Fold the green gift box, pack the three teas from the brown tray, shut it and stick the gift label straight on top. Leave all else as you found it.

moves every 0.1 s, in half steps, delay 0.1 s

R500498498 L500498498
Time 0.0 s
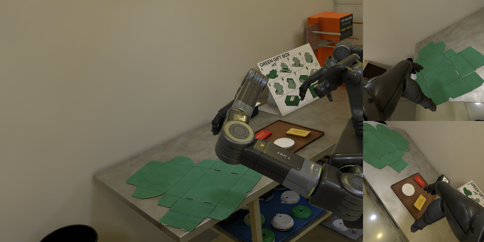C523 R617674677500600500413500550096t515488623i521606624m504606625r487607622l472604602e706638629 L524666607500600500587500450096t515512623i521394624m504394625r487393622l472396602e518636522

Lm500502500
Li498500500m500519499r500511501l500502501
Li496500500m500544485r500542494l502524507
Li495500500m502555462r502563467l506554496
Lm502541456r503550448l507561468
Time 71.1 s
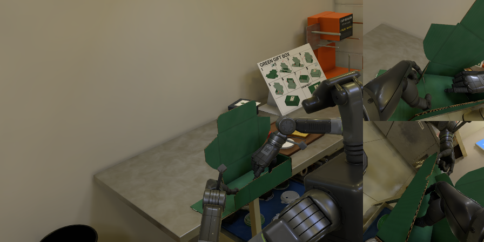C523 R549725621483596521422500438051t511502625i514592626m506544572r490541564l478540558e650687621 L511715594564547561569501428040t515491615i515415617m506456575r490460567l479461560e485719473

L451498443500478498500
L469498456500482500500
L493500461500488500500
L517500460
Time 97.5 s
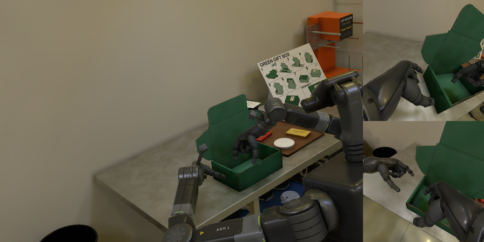C523 R532701616477591465431511572050t515503624i515591625m506544574r490541566l479539560e633687621 L502708612567557547557501418054t515500625i515406626m506457574r490459564l478460558e475693491

R565484557514480484500 L537456497463528554500
R570482564518478482500 L541454497463530554500l501500501
R572482564518476482500 L541458495463528554500
R575484562518476482500 L539460495465528552500e539412576
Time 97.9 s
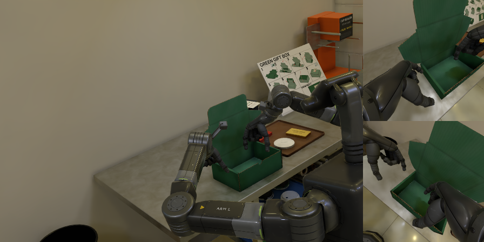C523 R545696627491596472424512563054t515499624i515594625m506544574r490541566l479539560e640681622 L509700610545588516539497408054t515501625i515406626m506457574r490459566l479461559e476677505

R573484560518478482500 L533466496470524547500
R567486557516480482500 L527476497475520537500
R554490549514482486500 L520496505480514528500
R541496542512484487500 L512510514488510519500
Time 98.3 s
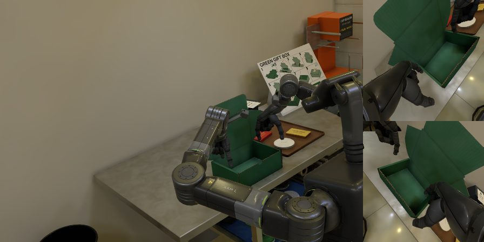C523 R563693642509598485415515551054t515499624i515594625m506544574r490541566l479539560e647677622 L515694608511599488524485404054t515501625i515406626m506457574r490459566l479461560e484661518

R526508534509488491500 L506522517494506511500
R513518528507494495500 L502524514
R501524520504498497500 L501516508500500502500
R496524512
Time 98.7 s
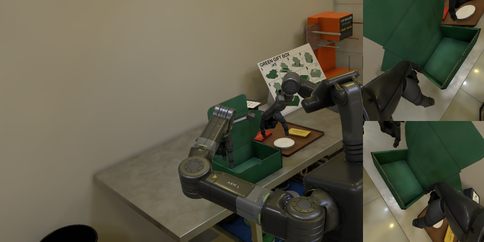C523 R568695650515599492413517545054t515499624i515594625m506544574r490541566l479539560e649676622 L516698612504599483521483404054t515501625i515406626m506457574r490459566l479461560e489661524

R496516503
R498504500500500500500 L501498496
hold
hold
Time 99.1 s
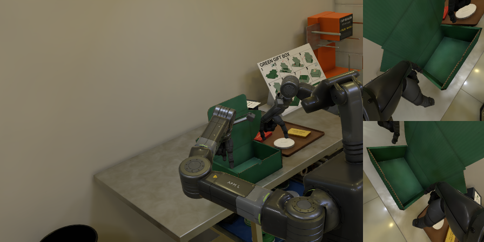C523 R567698651516598492413518545054t515499624i515594625m506544574r490541566l479539560e649678622 L516698612503598483522483404054t515501625i515406626m506457574r490459566l479461560e489661525

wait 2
R499496496 L499498496
L497498494
R499496496
hold
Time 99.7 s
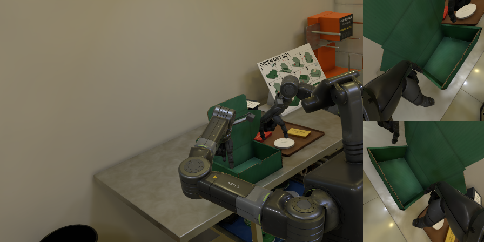C523 R567698651516598492413518545054t515499624i515594625m506544574r490541566l479539560e648678622 L516698612503598483522483404054t515501625i515406626m506457574r490459566l479461560e489661524

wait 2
R503506492 L501508496
R504516488500502500500 L503518492500502500500
R506522487 L501522490
R504520488500502500500 L501518492500502500500
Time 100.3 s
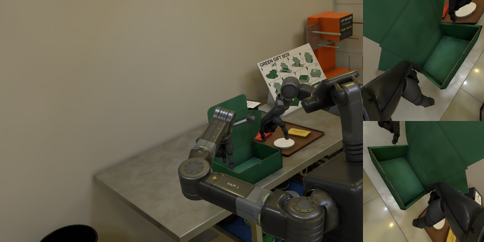C523 R568700650515598492413518546054t515499624i515594625m506544574r490541566l479539560e649679622 L516701611503598483521482404054t515501625i515406626m506457574r490459566l479461560e488662524

R501516492 L501516496
R501514496 L500514498
R500512498 L501512496
R500512498 L499518496
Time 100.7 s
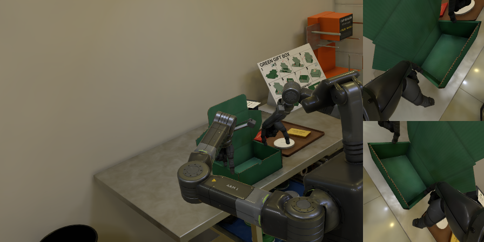C523 R568704649515598491413518546054t515499624i515594625m506544574r490541566l479539560e651681621 L516704611503599483520483404054t515501625i515407626m506457574r490459566l479461560e488664523

R500516498 L498522498
R500520500 L498526498i500499500
R500520500 L498526498
Li501499500
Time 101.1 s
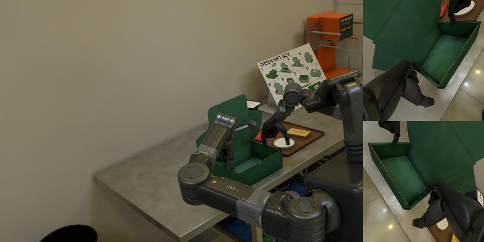C523 R568705649513599493413515547054t515499624i514594625m506544574r490541566l479539560e652682621 L516704611503599486520485403054t515501625i514406625m506457574r490459566l479461560e487665523

Ri502500501
Li502499500
hold
R500500502 L497518496i502498500
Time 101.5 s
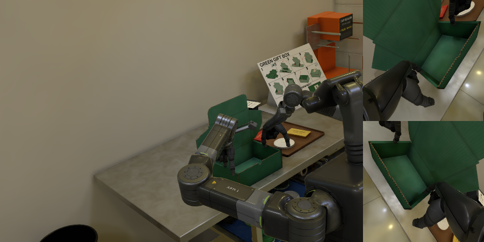C523 R568707648514599492413516546055t515499624i516596626m506544574r490541566l479539560e652683621 L516705611502599487520487403054t515501625i514407625m506457574r490459566l479461560e487665523

R500484500i499498500e498486502 L497504494i502497500
R502472500e498480504 L499488492i502497500
R502464500i498498500 L497474490e502478498
R504464497i498498500 L496462483
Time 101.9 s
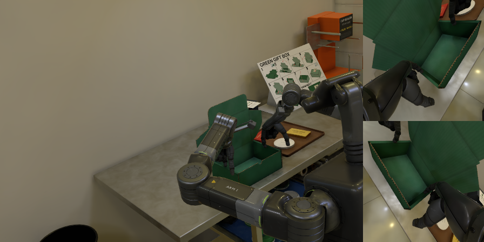C523 R568705649515598491413518546055t515499624i516595626m506544574r490541566l479539560e651680621 L516704611503599484520484403055t515501625i516405625m506457574r490459566l479461560e487665523

R513464494i499500500 L492452467500500498500i499501500
R525468495 L486452452502500496500t500498500i499503500
R530468500 L475454444513500492500t500495498i499509494
R536468505502498502500 L467458441524500485500t500491493i499508495
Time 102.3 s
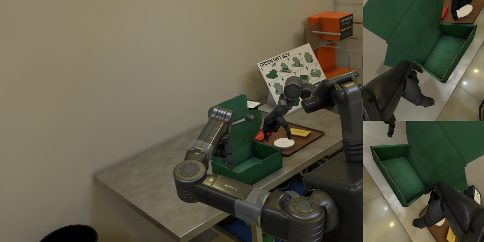C523 R571698649515598491413517547054t515499624i515594626m506544574r490541566l479539560e653678621 L514695605504599484520484403054t515500625i516406625m506457574r490459566l479461560e484660518

R537474511503494504500 L462464439537498477500t500494494i500506492
R534482519503490508500 L460468438544498471500t500496494
R537492529504486513500 L456470434550496468500t500498499i500502500e458554357
R538498537506484515500 L456470434553496466500t499499498i500500499e474552356
